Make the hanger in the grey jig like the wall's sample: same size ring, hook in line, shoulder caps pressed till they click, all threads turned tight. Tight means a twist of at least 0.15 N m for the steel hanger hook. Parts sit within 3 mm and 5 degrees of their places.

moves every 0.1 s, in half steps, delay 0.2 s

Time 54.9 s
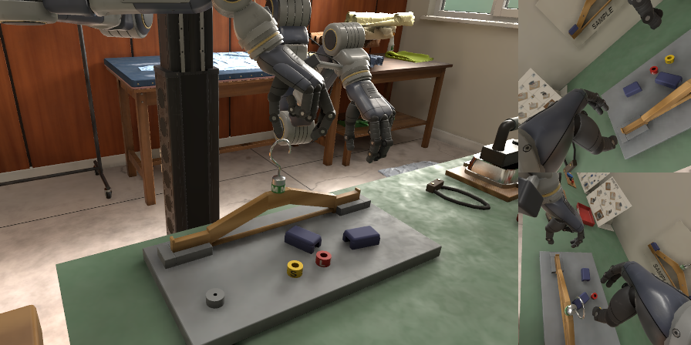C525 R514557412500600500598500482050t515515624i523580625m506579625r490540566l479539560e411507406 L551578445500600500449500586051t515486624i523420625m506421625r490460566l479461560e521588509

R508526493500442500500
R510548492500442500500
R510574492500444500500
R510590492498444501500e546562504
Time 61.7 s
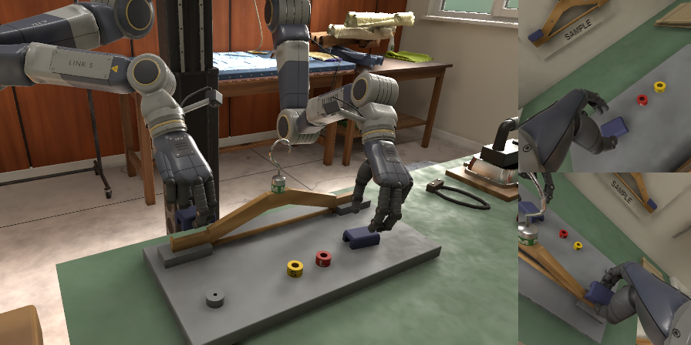C525 R471592396500600500555500416030t515524624i523568625m506569625r490543556l478542551e378535422 L548597409480598493465500594051t515486624i523420625m506421625r490460566l479461560e523584500

R498508501
hold
hold
R501498504
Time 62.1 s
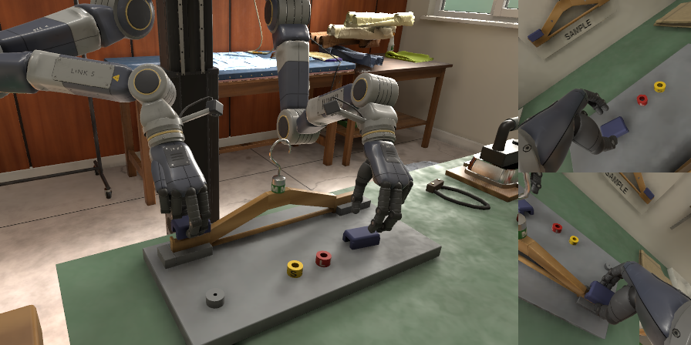C525 R470596396500600500550500414030t515524624i523568625m506569625r490543556l478542551e377538423 L548597409480598493465500594051t515486624i523420625m506421625r490460566l479461560e523584500

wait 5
L501498504
hold
hold
hold
L499512504
L499526504500502500500
L499538504
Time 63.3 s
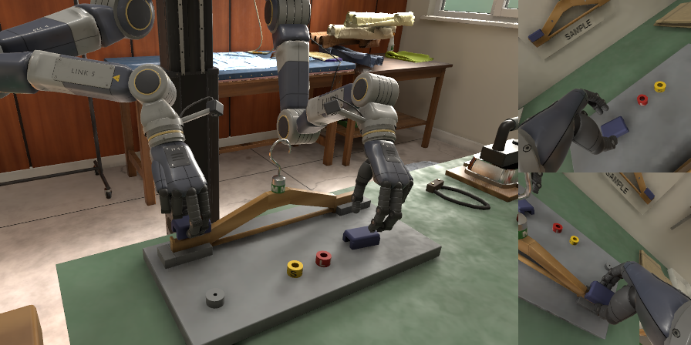C525 R470596396500600500550500414030t515524624i523568625m506569625r490543556l478542551e377538423 L548597410480598493465500594051t515486624i523420625m506421625r490460566l479461560e523584500

L501542502
L501534502
L501518502
hold
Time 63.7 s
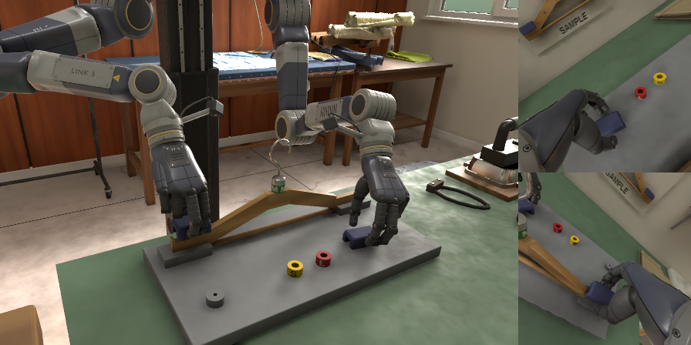C525 R470596396500600500550500414030t515524624i523568625m506569625r490543556l478542551e377538423 L548605410480598493466499594051t515486624i523420625m506421625r490460566l479461560e522586503

hold
hold
Lt500495500i500505500m500504500
hold
Lt500495500i500505500m500504500
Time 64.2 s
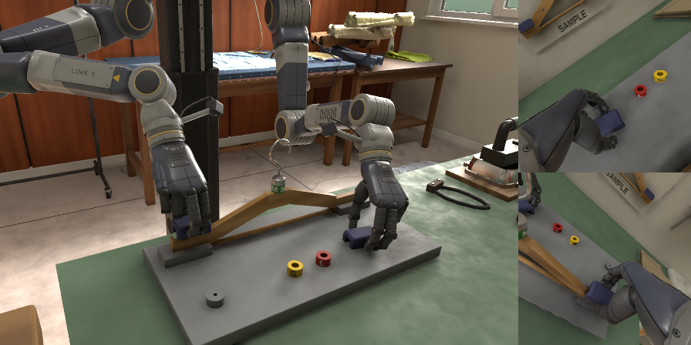C525 R470596396500600500550500414030t515524624i523568625m506569625r490543556l478542551e377538423 L548607410480598493466500594051t515486624i523420625m506421625r490460566l479461560e522586504

Lt500496500i500505500m500504501
Lt500496500i500505500m500504501
Lt500496500i500505500m500504500
Lt500496500i500505500m500506500
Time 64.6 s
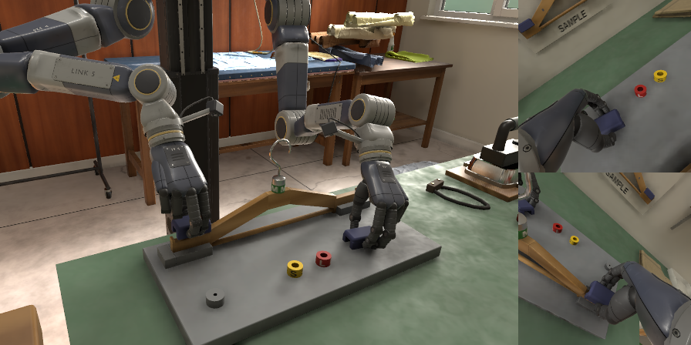C525 R470596396500600500550500414030t515524624i523568625m506569625r490543556l478542551e377538423 L548607410480598493466500594037t515480624i523428625m506427626r490460566l479461560e522586504

Lt500501500i501500500m500506500
Li500499500m500502500
Lt501487498i499506499m500504498r500500499l500500499
L499500504t502474493i498512497m500508496r500500497l500500497
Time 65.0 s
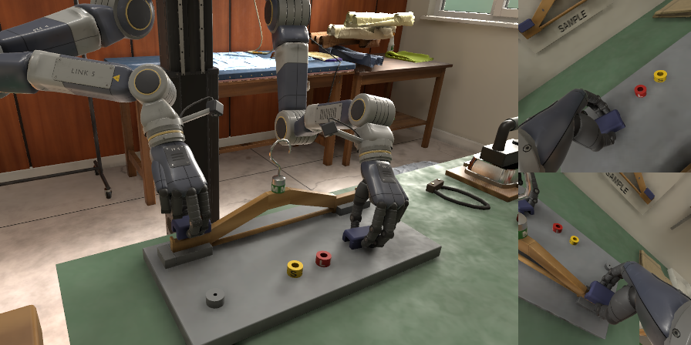C525 R470596396500600500550500414030t515524624i523568625m506569625r490543556l478542551e377538423 L548607410480598493466500594034t515480625i524430626m506431626r490460566l479461560e522586504

Lt503467489i498516495m499513494
L501496502m499514494r500500497l501499497
L501490502i498517495m499515494r500500497l501499498
L500480506l501499498
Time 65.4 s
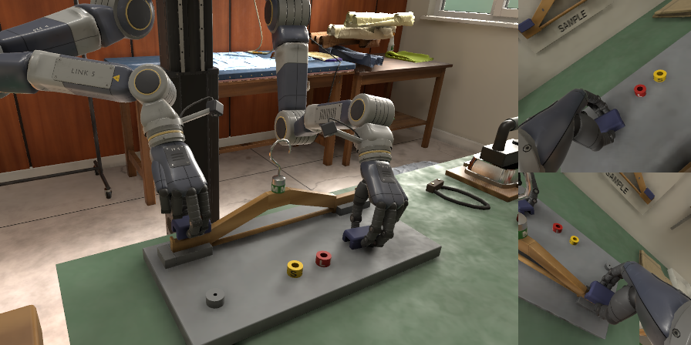C525 R470596396500600500550500414030t515524624i523568625m506569625r490543556l478542551e377538423 L548607410480598493466500594030t515476624i523431625m506431625r491460563l479461556e522586504

L500470513500498500500r499500497l500500498
L499464528500496500500
L497464549500492500500r500499497l500500498
L496466571500488500500
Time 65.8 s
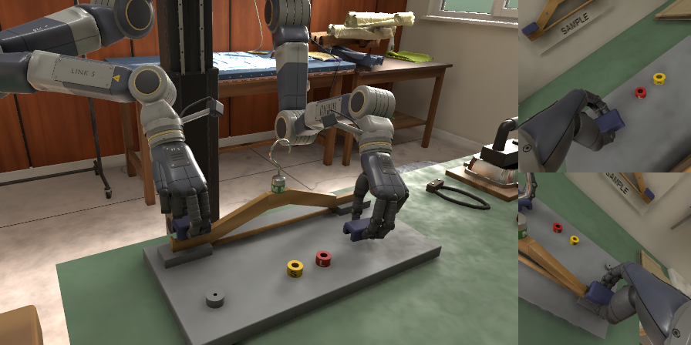C525 R470596396500600500550500414030t515524624i523568625m506569625r490543556l478542551e377538423 L548602412480598493465500594030t515476624i523431625m506431625r490460560l479460554e522586504

L495470586500486500500
L494476590500486500500t502470489r499499498l500499498
L493482589500488500500
L495490573500490500500
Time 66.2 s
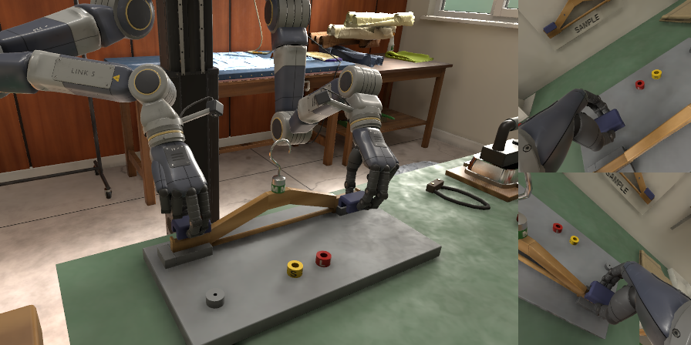C525 R470595396500600500550500414030t515524624i523568625m506569625r490543556l478542551e377538423 L547595427482598491457500590030t515476624i523431625m506431625r490459558l479460552e519589512

L497500554503492501500t502470490r500498499
L498506532503494501500
L501510515
L499510504
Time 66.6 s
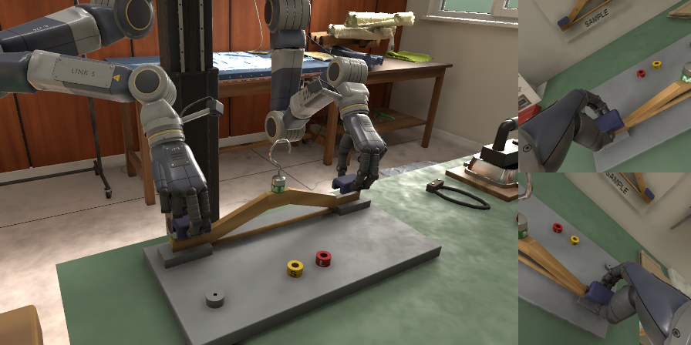C525 R470595396500600500550500414030t515524624i523568625m506569625r490543556l478542551e377538423 L546594441482598490450500587030t515476624i523431625m506431625r490457556l478459551e516592523

hold
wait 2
R499500503 L501500502
R499502503 L501500502499500503500
R499506503 L501504502
